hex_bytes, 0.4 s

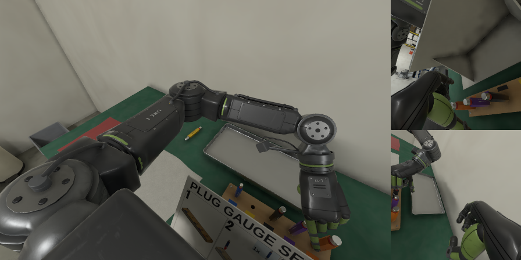R 517 277 45, -4 98 17, -23 -18 96, 17, tips 17 24 106, 17 69 107, 6 43 74, -10 40 66, -22 39 59. L 278 428 111, 37 92 -15, 29 4 96, 71, tips 15 11 123, 15 -105 124, 6 -43 74, -10 -40 66, -21 -40 59. Base. Camera 582, 0 72 69, 100 0 0

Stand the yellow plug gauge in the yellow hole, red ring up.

7FF800800800800800D338008008008008008008008008008008008008008008009D59C87647868606997AB80C7418017FF8C9813800800800800800800800800800800800800
